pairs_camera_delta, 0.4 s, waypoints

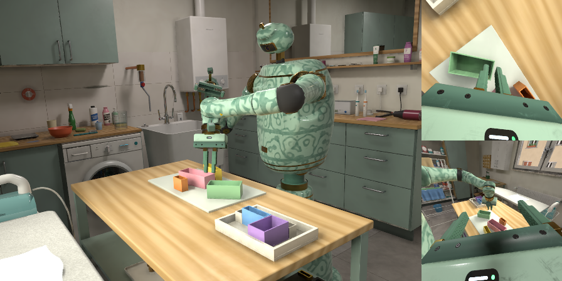R -7 -219 1521, -2 26 -97, -97 -24 -5, 110. L -3 99 1166, -3 99 -15, -97 0 23, 15. Base. Camera 425, -5 -98 -19

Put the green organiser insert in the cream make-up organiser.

R: position x=+0 y=+0 z=+0 rotation rx=+0.0 ry=+0.0 rz=+0.0 | L: position x=-2 y=+56 z=+17 rotation rx=+0.3 ry=-0.6 rz=-0.2 | base forward=+0 left=+0 turn_left=+0.0
